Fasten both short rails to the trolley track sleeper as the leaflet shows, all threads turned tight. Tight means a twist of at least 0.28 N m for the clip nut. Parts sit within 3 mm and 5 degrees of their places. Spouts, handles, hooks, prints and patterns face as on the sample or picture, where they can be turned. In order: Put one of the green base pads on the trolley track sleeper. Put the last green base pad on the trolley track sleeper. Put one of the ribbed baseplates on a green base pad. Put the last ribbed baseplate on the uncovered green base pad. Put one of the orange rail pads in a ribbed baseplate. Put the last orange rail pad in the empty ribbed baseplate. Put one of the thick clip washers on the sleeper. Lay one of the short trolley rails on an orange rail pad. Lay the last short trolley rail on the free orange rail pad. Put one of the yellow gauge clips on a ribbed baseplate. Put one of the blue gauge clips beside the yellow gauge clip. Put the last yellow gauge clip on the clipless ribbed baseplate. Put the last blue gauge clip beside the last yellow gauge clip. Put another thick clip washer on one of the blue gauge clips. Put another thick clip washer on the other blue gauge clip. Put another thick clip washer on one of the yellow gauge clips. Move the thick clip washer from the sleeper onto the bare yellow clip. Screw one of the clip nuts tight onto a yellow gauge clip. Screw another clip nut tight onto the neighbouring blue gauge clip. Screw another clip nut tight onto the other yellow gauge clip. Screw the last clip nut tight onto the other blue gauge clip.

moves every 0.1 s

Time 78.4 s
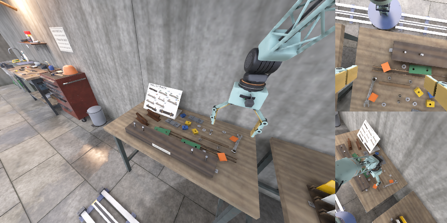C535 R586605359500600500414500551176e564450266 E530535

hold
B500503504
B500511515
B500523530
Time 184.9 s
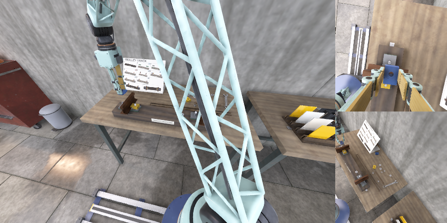C541 R422596415501600500519499598039e488466329 E480542

R490531496
R497532499
R500523500
R500515500
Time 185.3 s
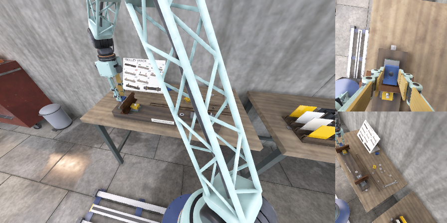C542 R419608414500600500520500598039e485469332 E480542

R500505500
hold
hold
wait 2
R500502500
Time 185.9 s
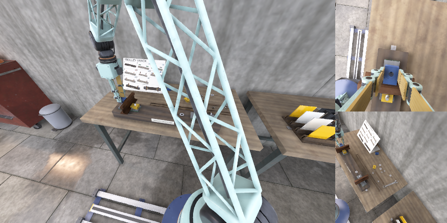C541 R419610414500600500520500598039e484470333 E480542

R500505500
R500507500
R501507500
R501511500
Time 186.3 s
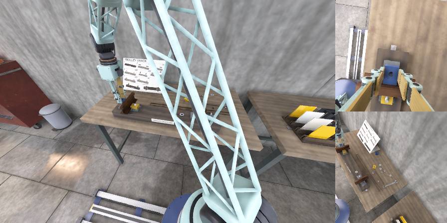C541 R419613414500600500520500598039e484470334 E480542

R500516500
R500517500
R500514499
R500509499
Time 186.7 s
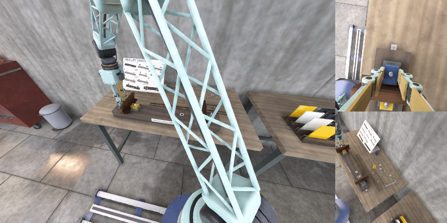C541 R419619414500600500520500598039e482472336 E480542

R500506500
R500503500
hold
R500500500
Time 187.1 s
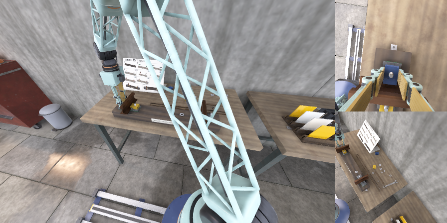C541 R419621414500600500520500598039e482473336 E480542

hold
R500501500500500500511
hold
hold
hold
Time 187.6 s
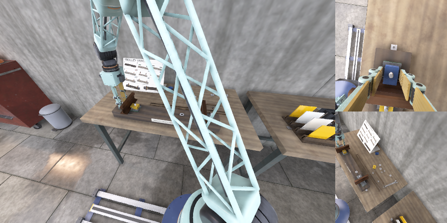C541 R419621414500600500520500598051e482473337 E480542

hold
hold
R500494500
R500485500
R501471500
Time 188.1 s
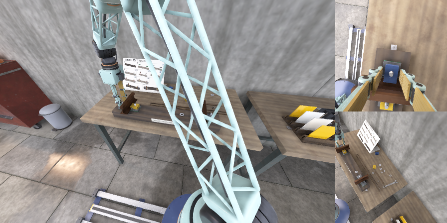C541 R419617414500600500520500598051e482472335 E480542

R502461501500498500500
R508455503500495500500
R515455505500492500505
R525465508499487500500
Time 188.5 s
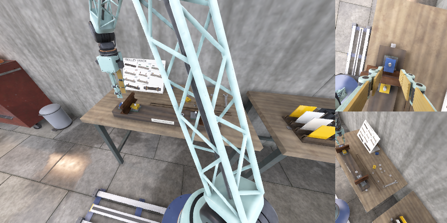C541 R423599415499600501511499599051e489466330 E480542

R534479511499482500500
R545498515499476499500
R554509517500471499500
R558516520500469499500
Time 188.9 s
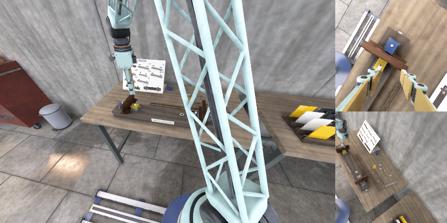C542 R443598421499600500474500597056e499463330 E480542

R559518519500469499500
R559518519500469499500
R559517519501468498500
R559517520501468498500
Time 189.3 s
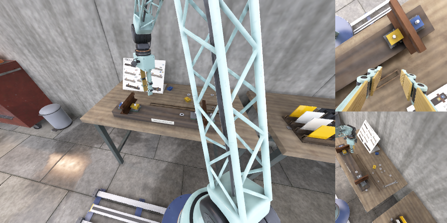C541 R467605429498600499434499575056e509462335 E480542

R559517519501468498500
R560518519501468499500
R559518518501468498500
R559518519501468498500
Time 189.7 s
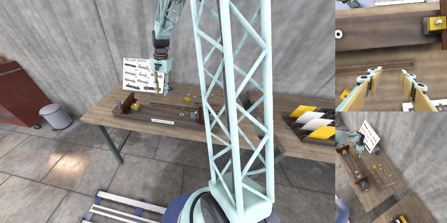C541 R492613437498600499407499536056e520463341 E480542

R558518520501469498500
R559517520501469498500
R559517519501468498500
R559517519501468498500
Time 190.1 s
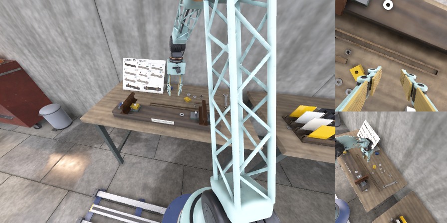C541 R517620445498600499400498490056e530467349 E480542

R558517519501469498500
R553516518501472498500
R547515515502475498500
R538512512502480498500
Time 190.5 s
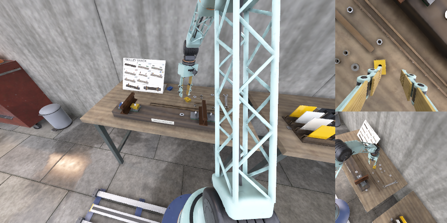C541 R538626451499600499412498452056e541471356 E480542

R529508510501484498500
R519506507501489498500
R512504504501494499500
R505501502501497499500
